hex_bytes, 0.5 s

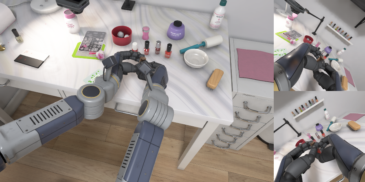R 23 484 448, -54 46 71, 80 1 60, 10, tips 29 29 124, 23 55 123, 5 52 118, -10 43 56, -22 41 51. L 20 450 451, 85 33 42, 44 1 -90, 11, tips 21 -35 124, 24 -62 126, 6 -59 124, -10 -43 56, -22 -42 51. Camera 585, 1 81 59, 100 -1 0

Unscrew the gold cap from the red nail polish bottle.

8048088077E77FF7FEFEC7C17D286080E85584680286C87D8008008008008008008008057FE800800800FF47E282D8438027D98268027BB850800800800800800800
